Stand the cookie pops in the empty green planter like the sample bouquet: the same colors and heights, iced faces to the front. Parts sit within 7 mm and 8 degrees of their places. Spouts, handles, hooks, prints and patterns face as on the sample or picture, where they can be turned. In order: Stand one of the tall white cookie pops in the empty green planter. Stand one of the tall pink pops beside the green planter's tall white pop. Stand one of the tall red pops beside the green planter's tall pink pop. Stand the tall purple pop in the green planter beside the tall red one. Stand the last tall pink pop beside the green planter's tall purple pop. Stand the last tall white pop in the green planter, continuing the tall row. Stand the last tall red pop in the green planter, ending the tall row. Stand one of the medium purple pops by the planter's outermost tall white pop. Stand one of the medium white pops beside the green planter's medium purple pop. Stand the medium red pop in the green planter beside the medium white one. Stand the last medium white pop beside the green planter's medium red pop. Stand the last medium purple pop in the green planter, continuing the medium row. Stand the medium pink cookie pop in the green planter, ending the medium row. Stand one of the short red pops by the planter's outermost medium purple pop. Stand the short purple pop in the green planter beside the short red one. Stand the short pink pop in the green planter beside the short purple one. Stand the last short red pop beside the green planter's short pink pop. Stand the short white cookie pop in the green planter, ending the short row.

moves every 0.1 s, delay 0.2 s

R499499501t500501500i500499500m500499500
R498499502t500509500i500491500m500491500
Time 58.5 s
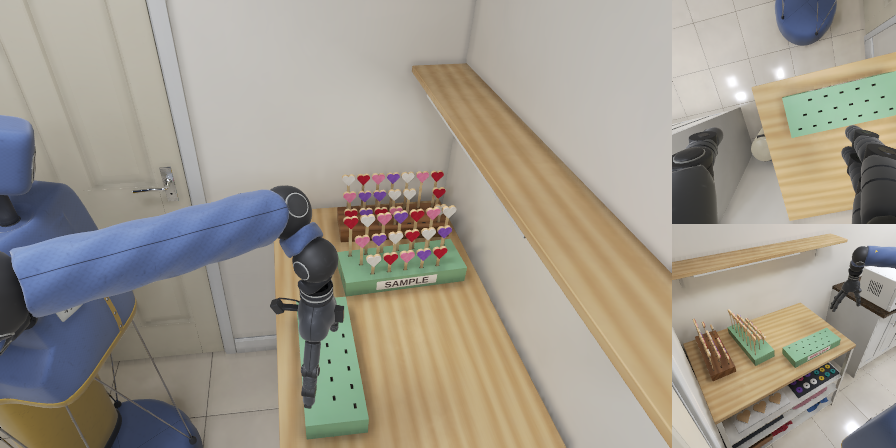C537 R492699400500600500518500598152t500408677i515590678m485590678e392602351

R496499502t500512500i500488500m500488500
R496499502t500511499i500489499m500489499
Rt500508499i500490499m500490499
Rt500507500i500489500m500489500
Rt500506500i500488500m500488500
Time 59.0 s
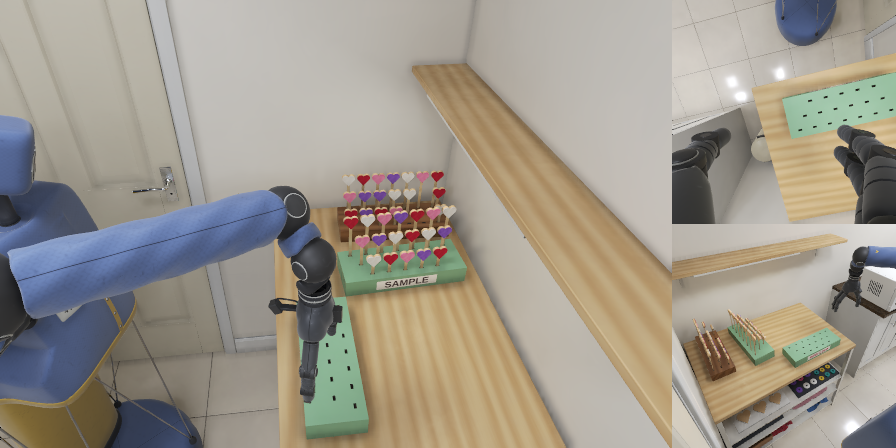C537 R492699401500600500518500598136t500420677i515578678m485578678e391602350

Rt500506500i500488500m500488500
Rt500507500i500488500m500488500
R498498502t500508500i500488500m500488500
R497497503t500508500i500488500m500488500
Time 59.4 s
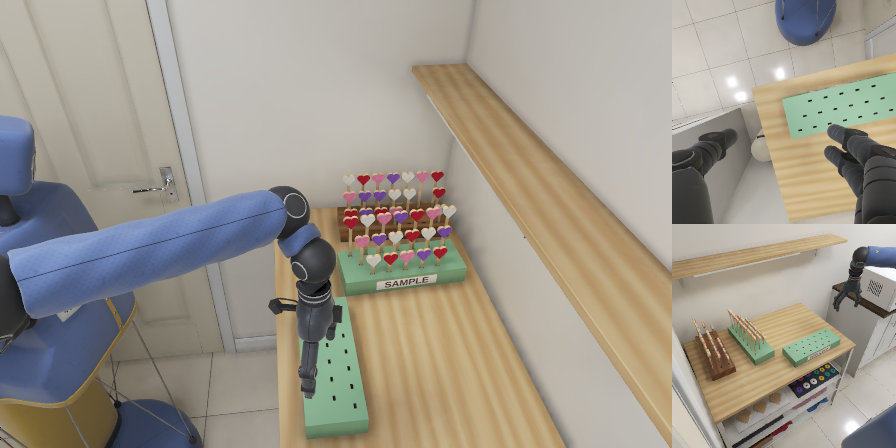C537 R492699401500600500518499598113t500428677i515564678m485564678e391602350

Rt500509500i500488500m500488500
Rt500509500i500488500m500488500
Rt500510500i500488500m500488500
Rt500510500i500488500m500488500
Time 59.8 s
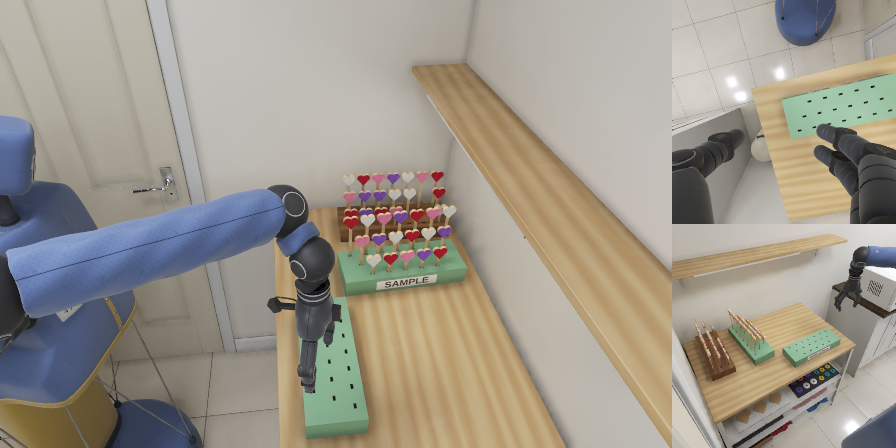C537 R491698401500600500518499598089t500438677i515550678m485550678e391602350

Rt500510500i500488500m500488500
Rt500512500i500488500m500488500
R499499501t500512500i500488500m500488500
Rt500512500i500490500m500490500e503500499
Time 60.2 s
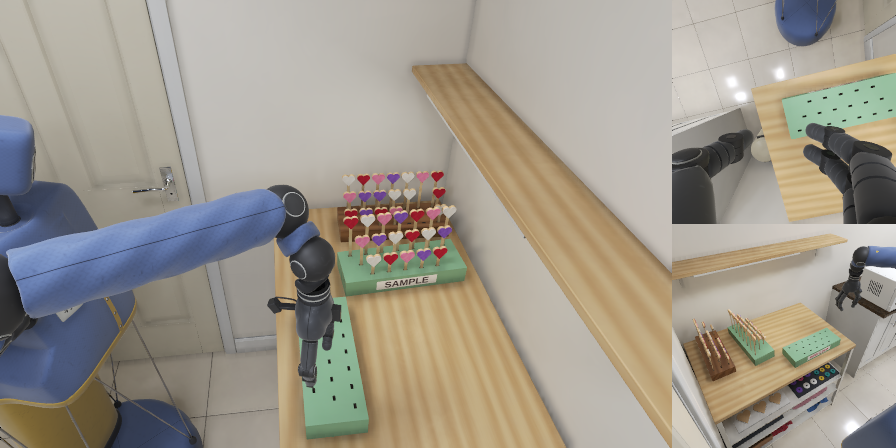C537 R491699401500600500518499598063t500450677i515535678m485535678e391602350

Rt500512500i500495500m500495500e504498498
R499499502t500512500i500497500m500497500e506497496
Rt500512500i500498500m500498500e506496495
Rt500502499i500496499m500496499e506494494
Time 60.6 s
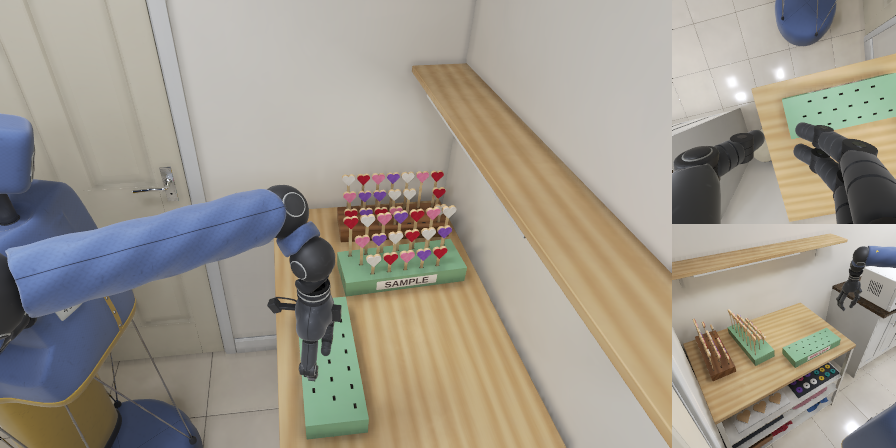C537 R491699401500600500518500598039t500463677i515524678m485524678e391601350

Rt500501500i500499500m500499500e507493493
Rt500502500i500499500m500499500e507492493
Rt500507499i500498499m500498499e508492493
Rt500501500i500501500m500501500e508492493
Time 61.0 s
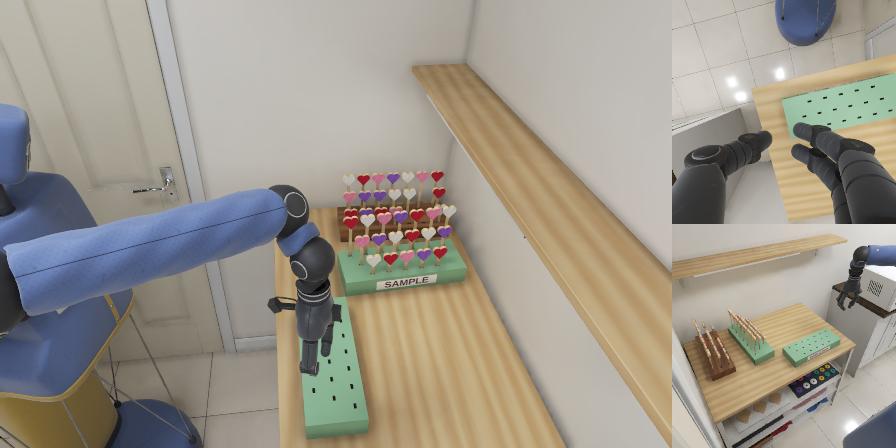C537 R491699401500600500518500598025t500473676i515521678m485521678e393597348

Rt500501500e508491494
Re508492494
Re507492494
Re507493495
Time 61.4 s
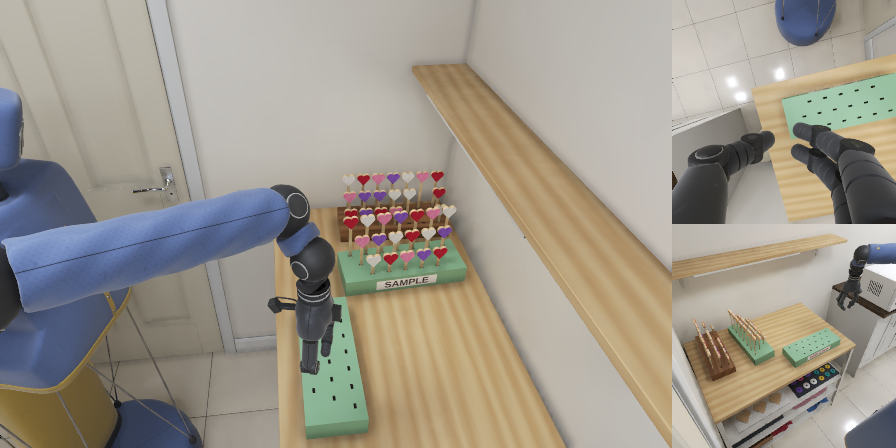C537 R491699401500600500518500598022t500476676i515521678m485521678e396593345

R498498501e506494495
Re506495496
Re505496497
R499498502e505497498
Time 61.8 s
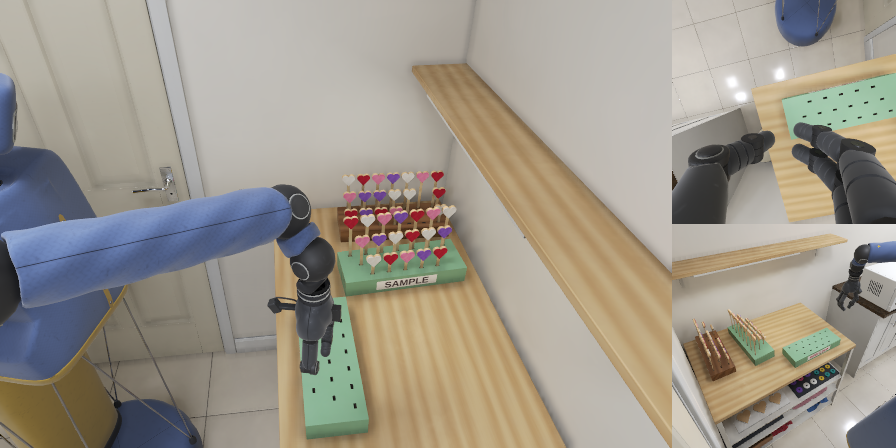C537 R491699401500600500518500598022t500477676i515522678m485522678e398588343

Re504499498
hold
hold
hold
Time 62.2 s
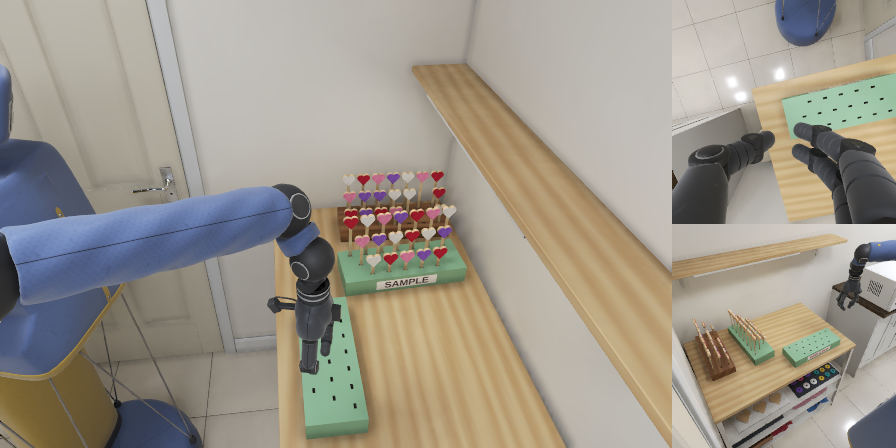C537 R491699401500600500518500598022t500477676i515522678m485522678e400586342

hold
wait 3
R498499502
R497501502501500500500
R496502502502500500500
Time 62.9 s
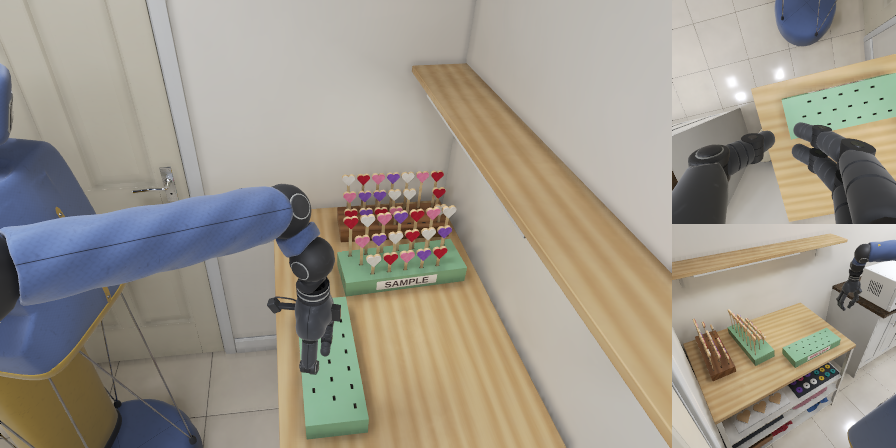C537 R491699401500600500518500598022t500477676i515522678m485522678e400586342

R496503502502500501500
R495504502502500501500e503512490
R494504503503500501500e502515486
R493505503504499501500e501515485
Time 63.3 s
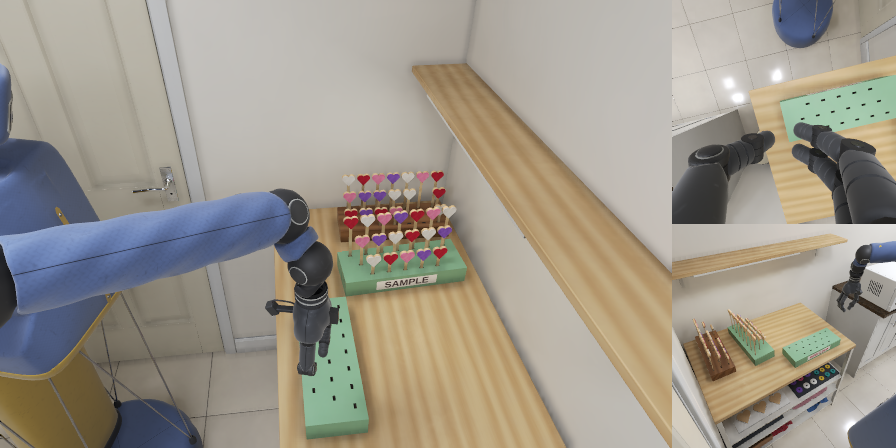C537 R490700402499600503518497598022t500477676i515522678m485522678e399587340

R492507503504499501500e501516485
R492507503504500501500e500518483
R491507503504500501500e500520482
R490507503505500501500e499521480
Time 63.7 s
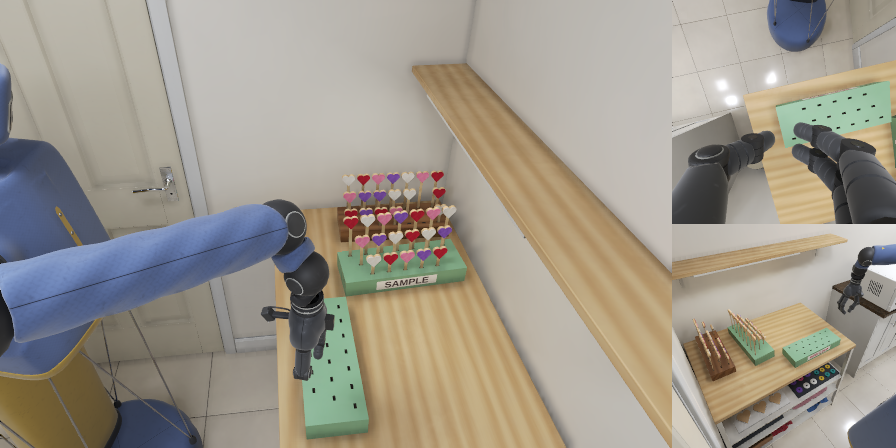C537 R487704402498600509517492598022t500477676i515522678m485522678e399593334

R490507502506500501500e497522478
R489508502506500501500e496525477
R489508501506500501500e495526477
R488507500506500501500e494527476
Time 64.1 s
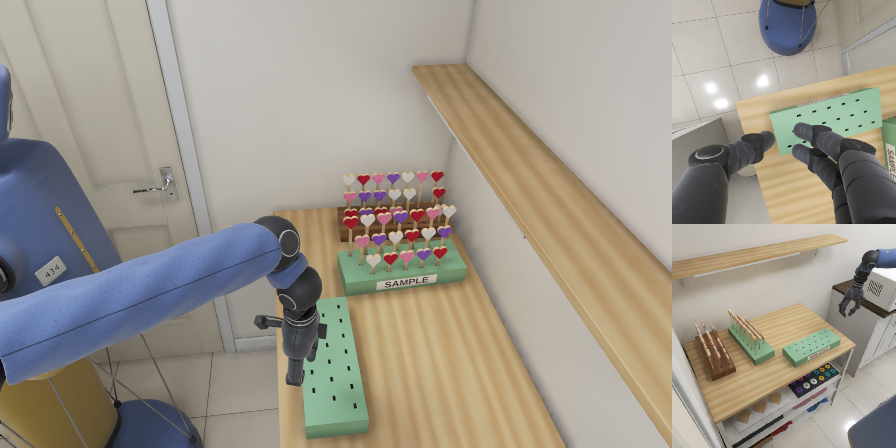C537 R483708403497599516518485597022t500477676i515522678m485522678e398601326

R487507499506501501500e492528475
R486507498507501500500e490530474
R486506497507501500500e488531473
R486505496507501500500e487531474
